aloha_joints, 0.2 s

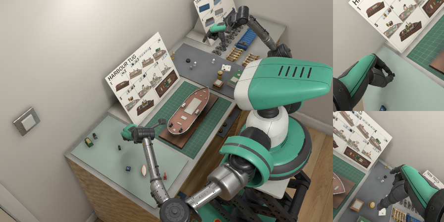R joints 62 71 -8 118 75 -102 30, 468 -345 256, 1 1 -100, 100 -1 1, 72, tips 15 -12 123, 15 106 124, 6 44 74, -9 40 66, -21 39 60. L joints 97 75 -84 118 71 -55 30, 539 244 71, 4 -3 -100, -95 31 -5, 0, tips 15 -38 124, 17 -52 125, 7 -44 65, -9 -41 58, -21 -40 53. Torso joints 172. Base. Camera 26 771 1155, 35 -53 -77, -84 -55 0
[1.689, 1.311, -1.463, 2.057, 1.233, -0.966, 0.531, 0.00, 0.015, -0.038, 0.124, 0.017, -0.052, 0.125, 0.007, -0.044, 0.065, -0.009, -0.041, 0.058, -0.021, -0.040, 0.053, 1.083, 1.235, -0.136, 2.055, 1.317, -1.788, 0.527, 0.75, 0.015, -0.012, 0.123, 0.015, 0.106, 0.124, 0.006, 0.044, 0.074, -0.009, 0.040, 0.066, -0.021, 0.039, 0.060, 0.172, 0.000, 0.000, 0.000]

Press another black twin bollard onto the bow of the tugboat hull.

[1.766, 1.191, -1.468, 2.142, 1.143, -1.112, 0.787, 0.00, 0.017, -0.050, 0.120, 0.018, -0.041, 0.120, 0.007, -0.045, 0.063, -0.010, -0.042, 0.057, -0.021, -0.041, 0.051, 1.090, 1.233, -0.137, 2.053, 1.318, -1.791, 0.526, 0.75, 0.015, -0.012, 0.123, 0.015, 0.106, 0.124, 0.006, 0.044, 0.075, -0.010, 0.040, 0.067, -0.021, 0.039, 0.060, 0.170, 0.000, 0.000, 0.000]
